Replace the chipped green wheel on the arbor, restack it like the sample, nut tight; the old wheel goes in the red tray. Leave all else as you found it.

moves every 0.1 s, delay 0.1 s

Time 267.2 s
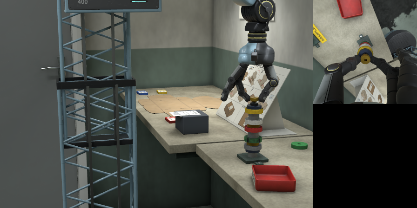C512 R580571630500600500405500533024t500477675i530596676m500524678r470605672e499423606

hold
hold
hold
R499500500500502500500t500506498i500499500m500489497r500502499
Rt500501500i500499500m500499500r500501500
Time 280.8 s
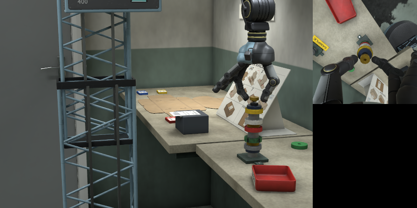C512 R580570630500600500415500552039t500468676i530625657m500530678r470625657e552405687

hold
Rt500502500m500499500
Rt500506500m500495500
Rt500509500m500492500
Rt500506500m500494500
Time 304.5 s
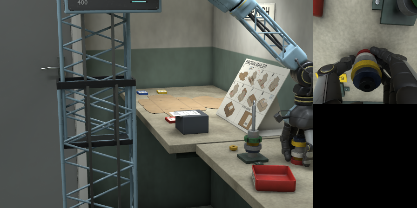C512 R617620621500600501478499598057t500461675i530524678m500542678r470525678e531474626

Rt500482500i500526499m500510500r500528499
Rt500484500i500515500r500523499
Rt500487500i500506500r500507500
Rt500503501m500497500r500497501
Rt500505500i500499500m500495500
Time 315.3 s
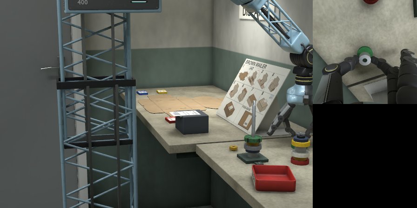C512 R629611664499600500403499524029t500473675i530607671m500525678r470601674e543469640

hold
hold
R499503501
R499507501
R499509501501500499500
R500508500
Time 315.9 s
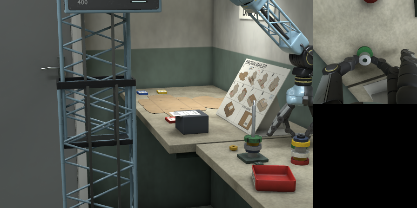C512 R629613664500600500403500524029t500473675i530607671m500525678r470601674e543470640

R499507500
R499506501
hold
hold
hold
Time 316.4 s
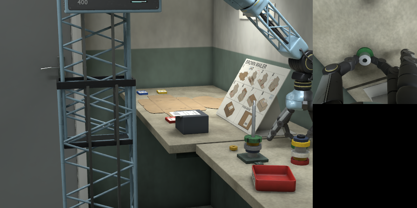C512 R629616664500600501403500524029t500473675i530607671m500525677r470601674e543472641

hold
R500501500t500506498m500490497
Rt500499500m500499500
Rm500501500
hold
Rt500499500m500501500
Rm500501500
Rt500495500i500501499m500505500r500502499
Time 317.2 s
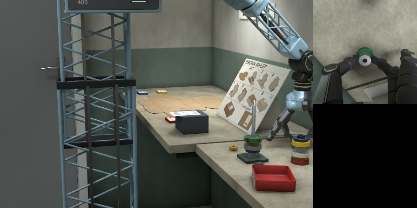C512 R629616664500600501403500524034t500470675i530607671m500527678r470601674e543472641

Rt500493500i500509493m500506500r500512492
Rt500495500i500514490r500517488
Rm500502500r500517488
Ri500510492r500513490
Ri500506495
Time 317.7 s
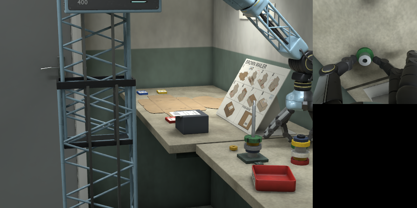C512 R629616664500600501403500524045t500465675i530620661m500533678r470621661e543472641

Rr500503497
Ri500502498r500503497
Ri500501499r500504496
R499496500t500496500m500504500
R499488499t500492500i500503497m500508500
R497476498t500489500m500511500e496481491
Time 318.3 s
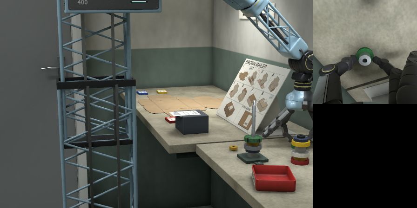C512 R629616664501600501403500524046t500464675i530623659m500533678r470621660e543472641

R494465496t500488500m500512500e493473486
R487459490
R478458484
R472463480503503499500
R470472479509508497500e464472462
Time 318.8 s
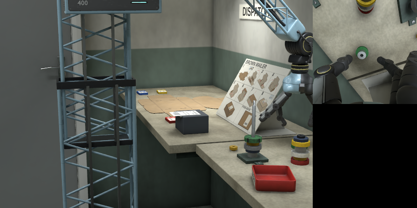C512 R624598660501600500403501525072t500451675i530622659m500547678r470621660e538455632

R470478478514512495500
R468481477515512494500
R465482475514511494500
R464484475513511494500
R465488475513511495500
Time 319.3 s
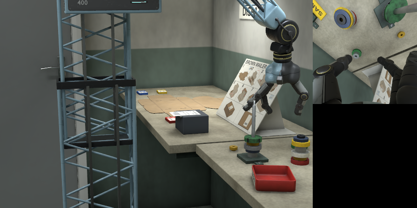C512 R607586649512597519410503542074t500451675i530622659m500548678r470621660e513444611

R465491476513511495500
R468495478514511494500
R471499480514511493500
R476503483511509495500
R481506487507505497500
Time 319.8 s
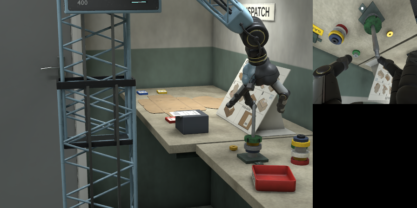C512 R589582636530588537422500562074t500451675i530622659m500548678r470621660e475453592

R483513489
R482521487
R484529488e485526497
R488535492e491529499
R494534497
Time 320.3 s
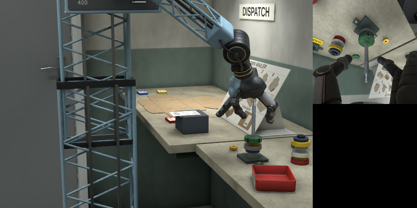C512 R580592630533585540423499564074t500451675i530622659m500548678r470621660e465465589

R499528499
R500521500
R499516500
R499510500
R500504500
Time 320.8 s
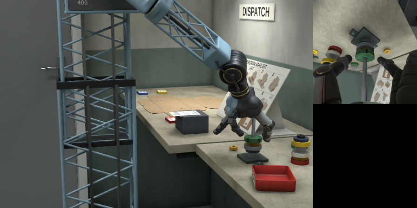C512 R579605629532586540423499564074t500451675i530622659m500548678r470621660e466474590

hold
hold
hold
Rt500503500i500502498m500498500r500504497
Rt500506500m500494500
Rt500509500m500491500
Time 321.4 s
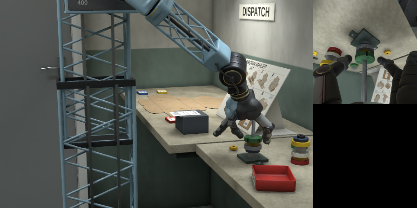C512 R579605629532586540423499564074t500451675i530622659m500547678r470622660e467473590

Rt500511500m500489500
Rt500501500m500499500
Rt500505500i500502498m500493499r500498502
Rt500509499i500498501m500485497r500493506
Rt500515497i500495504m500478495
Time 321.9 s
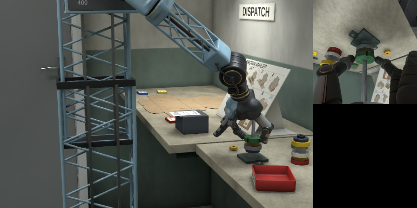C512 R579605629532586540423499564057t500459676i530621660m500539678r470625657e467473590

Ri500493505r500493506
R500500500t500515497i500494504m500479495r500492506
Ri500496503r500492506
Rr500492506
Ri500502499r500492505
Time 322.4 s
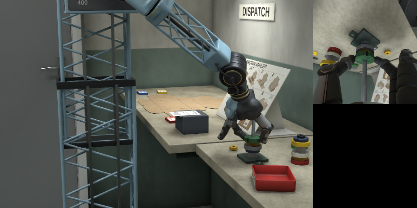C512 R579605629532586540423499564051t500462676i530607671m500536678r470612667e467474590

R500498500
R500491500r500498501
R500486500r500496502
R500486500499500501500
R500489501498500502500
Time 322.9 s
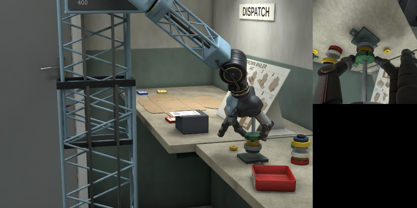C512 R579601629532586540423499564051t500462676i530608670m500536678r470604672e467469590

R500490501496500504500t500513497m500478494r500496502
R501490501494500505500
R501489501493500506500r500496502
R500488501493500506500
R500488501493500506500r500497501
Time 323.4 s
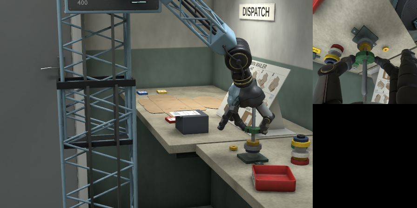C512 R579596630525591532424499565051t500462676i530608670m500536678r470599675e479453593

R500488501494500506500
R501488501494500506500r500497501
R500487500493499505500
R500487500493499505500
R500488501493500506500
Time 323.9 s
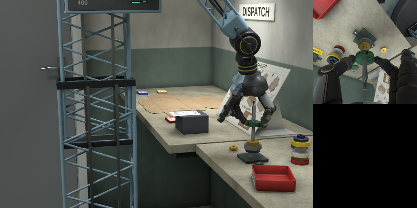C512 R579591630517596522424499565051t500462676i530608670m500536678r470596676e490440598

R501488501494500506500
R501488500494500506500
R500488500493500506500
R500488500493500506500
R500488501493500506500
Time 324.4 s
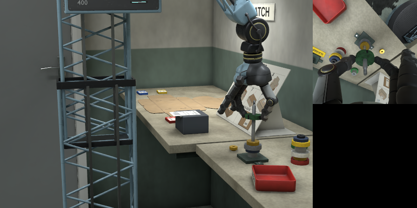C512 R580585630507599510424499565051t500462676i530608670m500536678r470595676e502428607

R500488501494500505500
R500489500495500503500
R500488500497500502500
R500480499
R500472499
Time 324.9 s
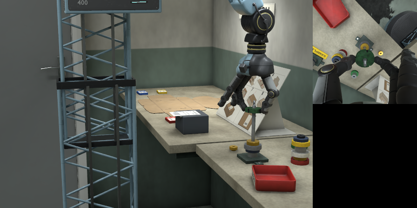C512 R580578631500600501424499565051t500462676i530608670m500536678r470595676e508418614

R499466499
R499464497e484479499
R500466493
R501471487
R501481481
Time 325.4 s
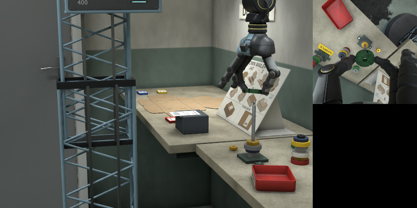C512 R580561628500600501424499565051t500462676i530608670m500536678r470595676e500407614

R501492478
R501502478500502501500
R501508477500505500500
R502515472500508500500
R502521465500509500500
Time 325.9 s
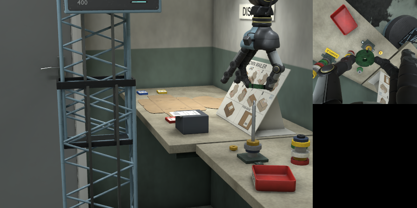C512 R580559618499600501426499567051t500462676i530608670m500536678r470595676e497410611

R501529461500508500500
R501534460499508499500
R501536461499508499500
R501537461499508500500
R501539462499509500500e502543490
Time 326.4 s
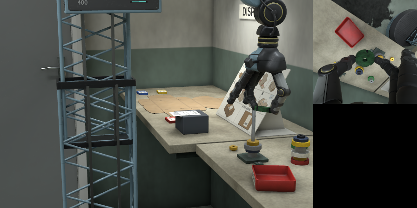C512 R581576596499600502439498579051t500462676i530608670m500536678r470595676e498430604

R502540464499509499500e501544491
R502542466499506499500e502545494
R502541470499503499500e504544497
R502540477e506541500
R501534484
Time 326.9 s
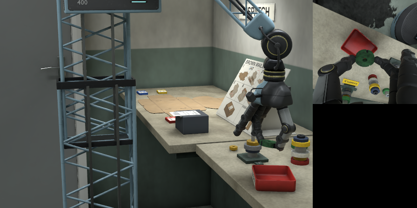C512 R582599577499600502448498585051t500462676i530608670m500536678r470595676e499455601

R500525492
R500516497
R500507499
hold
hold
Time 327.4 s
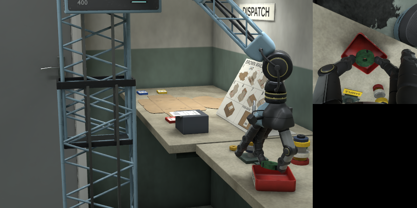C512 R582609574500600501448499585051t500462676i530608670m500536678r470595676e501462602

hold
hold
R502505501
R503512502500499500500
R503518502
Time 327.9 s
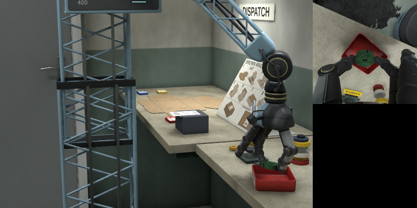C512 R582609574500600501448499585051t500462676i530608670m500536678r470595676e501463602

R501519500
R499516500
R500511500
R500508501500500500500
R500506500
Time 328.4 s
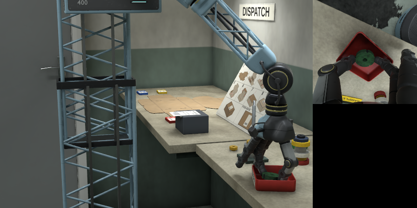C512 R583618574500600501447499585051t500462676i530608670m500536678r470595676e503471604

R500503499
hold
hold
Rt500506499m500489498
R499501501t500501500m500499500
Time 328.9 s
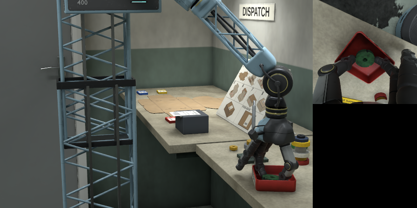C512 R583619574500600501447499585051t500462675i530608670m500536678r470595676e504472604

R499500501t500499500m500501500
hold
R500499500t500499500m500500499
Rt500498500
Rt500494500i500501499m500504500r500502499
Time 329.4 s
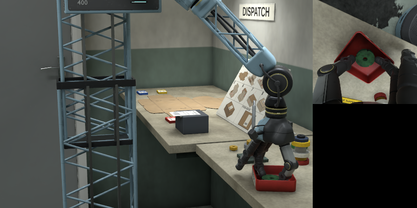C512 R583619574500600501447499585055t500460676i530608670m500539678r470595676e504472604

Rt500493500i500508494m500506500r500515492
Rt500495500i500512491r500517491
Rm500502500r500516490
Ri500509492r500515489
Ri500506495r500513490
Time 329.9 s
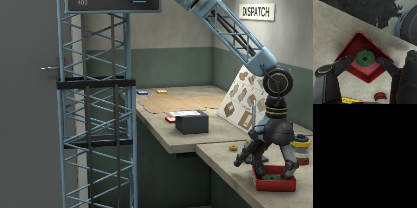C512 R583619574499600501447499585066t500455675i530620661m500544678r470614665e504472604

R499498500i500505496
R499492500r500505496
R500484500
R500476500
R500471501
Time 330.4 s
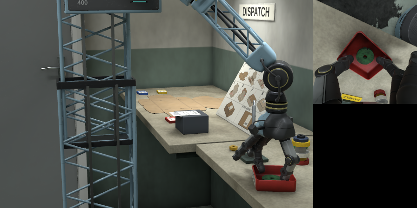C512 R583613575500600501447499585066t500455675i530624657m500544678r470625657e503466603

R501462501
R502455504e493464496
R504449508e491460497
R506448512
R509450518
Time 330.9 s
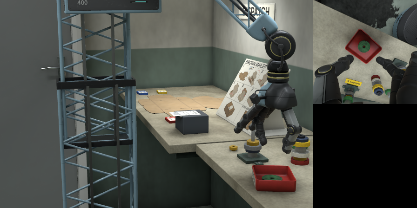C512 R584592577500600501447500585066t500455675i530625657m500544678r470625657e500450602

R512454524
R516459531501497501500
R519465536501494501500
R521473542500488500500
R523479545500483500500
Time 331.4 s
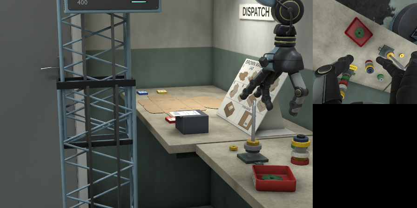C512 R593570592499600501442499581066t500455675i530625657m500543678r470625657e502431606

R524487547501482501500
R525492547501483500500e519499513
R525498548500485500500e521503514
R524501548500487500500
R524504550500487500500
